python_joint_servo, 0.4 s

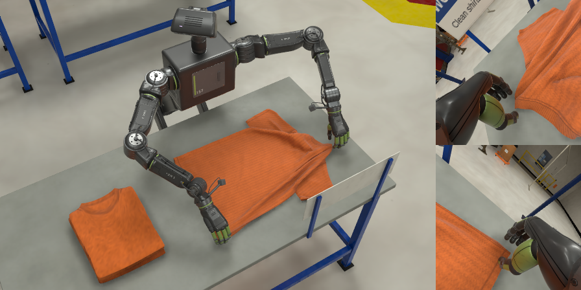R joints 82 45 -97 75 57 -37 43, 668 -268 33, 17 2 -98, 98 11 17, 37, tips 15 20 124, 21 73 125, 4 73 125, -13 74 122, -28 75 110. L joints 105 73 -124 96 -99 34 -162, 513 407 32, 0 0 -100, -99 17 0, 37, tips 14 -21 124, 21 -73 125, 4 -73 125, -13 -73 121, -27 -75 110. Torso joints 353. Base. Camera 1496 -744 1721, -56 31 -77, 50 86 -1
right.servo_j([1.434, 0.780, -1.687, 1.312, 0.986, -0.638, 0.759])
right.gripper.move(0.037)
right.move_thumb(0.015, 0.020, 0.124)
right.move_index(0.021, 0.073, 0.125)
right.move_middle(0.004, 0.073, 0.125)
right.move_ring(-0.013, 0.074, 0.122)
right.move_little(-0.028, 0.075, 0.110)
left.servo_j([1.825, 1.282, -2.157, 1.671, -1.732, 0.591, -2.822])
left.gripper.move(0.037)
left.move_thumb(0.014, -0.021, 0.124)
left.move_index(0.021, -0.073, 0.125)
left.move_middle(0.004, -0.073, 0.125)
left.move_ring(-0.013, -0.073, 0.121)
left.move_little(-0.027, -0.075, 0.110)
torso.move(0.353)
base.move(0.000, 0.000, 0.000)

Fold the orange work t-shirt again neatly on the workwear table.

right.servo_j([1.537, 0.816, -1.724, 1.327, 1.276, -0.656, 0.442])
right.gripper.move(0.039)
right.move_index(0.021, 0.074, 0.125)
right.move_middle(0.004, 0.074, 0.125)
right.move_little(-0.028, 0.076, 0.110)
left.servo_j([1.900, 1.302, -2.124, 1.743, -1.784, 0.711, -2.712])
left.gripper.move(0.040)
left.move_thumb(0.015, -0.020, 0.124)
left.move_ring(-0.013, -0.074, 0.121)
left.move_little(-0.027, -0.076, 0.110)
torso.move(0.351)
